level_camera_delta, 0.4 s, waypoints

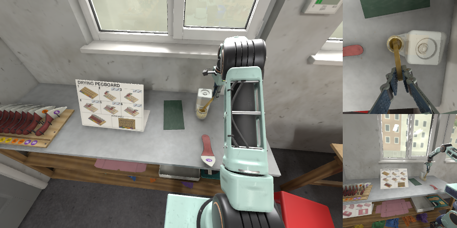R 270 578 651, 6 100 2, -12 -1 99, 13. Base. Head 6 49. Camera 761, 0 75 66, 100 0 0

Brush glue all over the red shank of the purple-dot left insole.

R488462499501500483496 B500500500 E499500
